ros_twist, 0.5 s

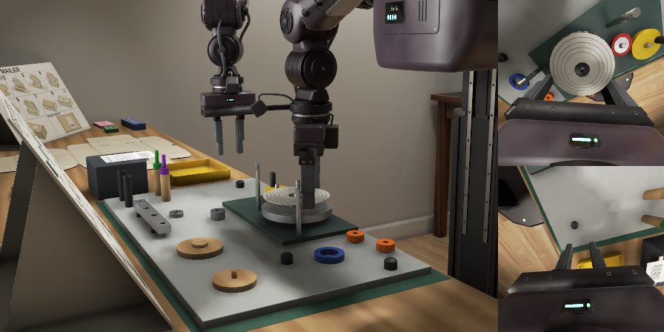R 394 -262 93, 0 0 -100, 98 -18 0, 32. L 377 57 70, 1 0 -100, -57 -82 0, 108. Base. Camera 862 902 342, -39 -89 -23, -91 41 -3

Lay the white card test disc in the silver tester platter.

right_twist: {linear: {x: 0.000, y: 0.000, z: 0.000}, angular: {x: 0.00, y: 0.00, z: 0.00}}
right_gripper: {position: 0.032}
left_twist: {linear: {x: -0.001, y: 0.000, z: -0.021}, angular: {x: 0.00, y: 0.00, z: 0.00}}
left_gripper: {position: 0.103}
cmd_vel: {linear: {x: 0.000, y: 0.000}, angular: {z: 0.000}}
